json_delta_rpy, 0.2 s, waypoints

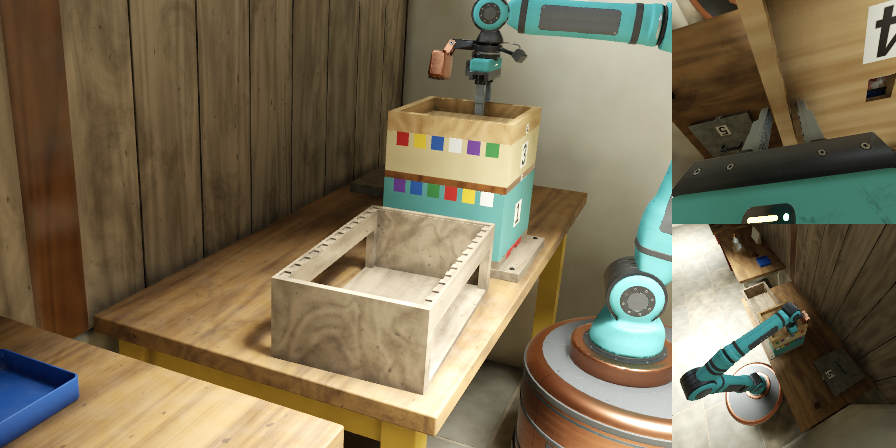R 465 -66 321, 0 0 -100, 37 93 0, 36. Camera 674 1708 609, 7 -94 -32, -100 -9 3

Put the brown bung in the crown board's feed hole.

{"arm": {"position": {"x": 0.0, "y": 0.1, "z": -0.2}, "rotation": {"roll": 0.2, "pitch": -0.1, "yaw": 0.0}}}
